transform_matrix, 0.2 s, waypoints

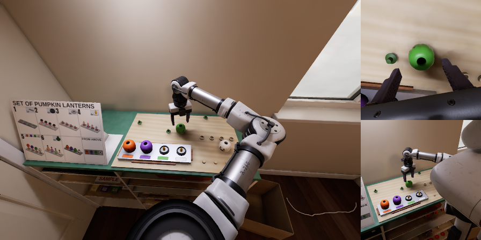R 751 -55 970, 0 -1 -100, 20 -98 1, 74. Base. Camera 253 -8 1449, 73 -7 -68, -9 -100 0
matrix: 0.979 0.202 -0.002 0.751 0.202 -0.979 -0.006 -0.055 -0.003 0.005 -1.000 0.970; gripper: 0.074
base: 0.000 0.000 0.000

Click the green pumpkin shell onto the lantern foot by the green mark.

matrix: 0.981 0.195 0.007 0.753 0.195 -0.981 -0.013 -0.056 0.004 0.014 -1.000 0.962
